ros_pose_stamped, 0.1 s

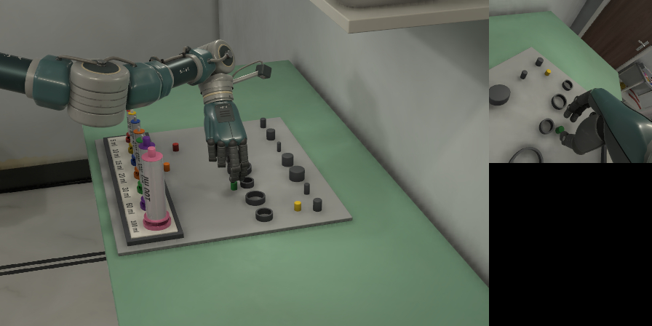R 615 -86 51, 0 0 -100, 21 -98 0, 23, tips 15 28 124, 24 66 125, 6 66 126, -10 40 66, -21 39 59. Camera 590 -1510 805, 3 89 -46, 100 -4 -2
pose: {position: {x: 0.6154, y: -0.0865, z: 0.0505}, orientation: {x: 0.994, y: 0.105, z: -0.002, w: 0.001}}
gripper: {position: 0.0232}
thumb: {thumb_x: 0.0147, thumb_y: 0.0278, thumb_z: 0.1244}
index: {index_x: 0.0237, index_y: 0.0658, index_z: 0.1254}
middle: {middle_x: 0.0064, middle_y: 0.0662, middle_z: 0.1255}
ring: {ring_x: -0.0096, ring_y: 0.0404, ring_z: 0.0656}
little: {little_x: -0.0214, little_y: 0.0391, little_z: 0.0593}

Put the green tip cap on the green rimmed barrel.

pose: {position: {x: 0.6150, y: -0.0837, z: 0.0429}, orientation: {x: 0.994, y: 0.106, z: -0.002, w: 0.000}}
gripper: {position: 0.0227}
thumb: {thumb_x: 0.0146, thumb_y: 0.0280, thumb_z: 0.1244}
index: {index_x: 0.0237, index_y: 0.0659, index_z: 0.1254}
middle: {middle_x: 0.0064, middle_y: 0.0664, middle_z: 0.1256}
ring: {ring_x: -0.0097, ring_y: 0.0405, ring_z: 0.0655}
little: {little_x: -0.0213, little_y: 0.0392, little_z: 0.0594}
